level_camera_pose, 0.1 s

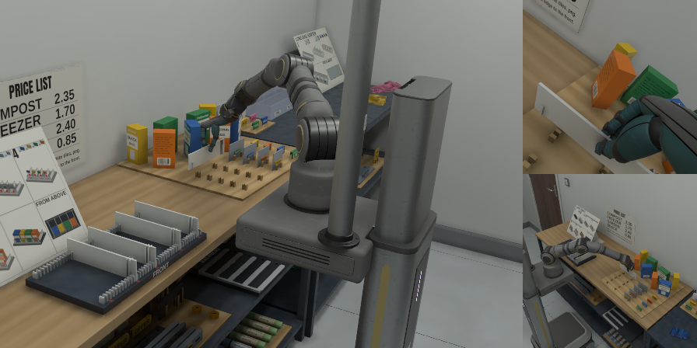R -126 668 1911, -6 98 -21, -88 4 47, 0, tips 12 32 105, 17 44 105, 3 44 104. Base. Camera 757, 2 36 93, 100 -6 0
R469667728494598479412504547000t500500500i500500500m500500500 B500500500

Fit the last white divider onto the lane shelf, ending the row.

R469665727t502511496i499495498m501495498
